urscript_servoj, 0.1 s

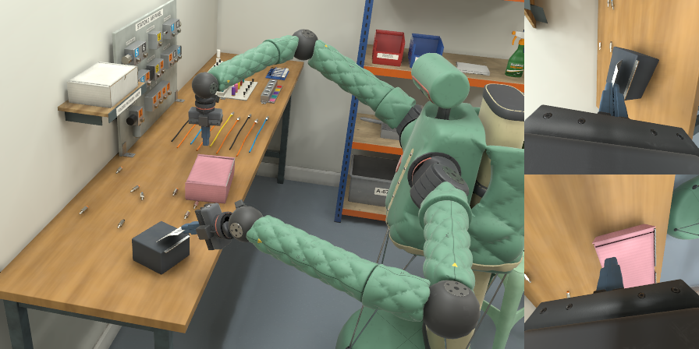R joints 116 28 -112 91 -66 82 -35, 826 -74 133, -3 0 -100, -100 -1 3, 0. L joints 117 87 -114 117 88 -27 -86, 759 489 138, 80 -41 -43, -39 20 -90, 0. Torso joints 457. Base. Camera 460 1754 990, 8 -88 -46, -99 -12 6
servoj([2.0213, 0.4950, -1.9567, 1.5803, -1.1523, 1.4349, -0.6071]) # right
rq_move(255) # right
servoj([2.0389, 1.5227, -1.9965, 2.0344, 1.5360, -0.4730, -1.4977]) # left
rq_move(255) # left
set_torso([0.457])
set_base([0.000, 0.000, 0.0000])

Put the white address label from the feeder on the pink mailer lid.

servoj([2.0198, 0.4946, -1.9571, 1.5783, -1.1523, 1.4347, -0.6086]) # right
servoj([2.0768, 1.4929, -2.0048, 2.0799, 1.3778, -0.5128, -1.2818]) # left
set_base([0.000, 0.000, -0.0009])
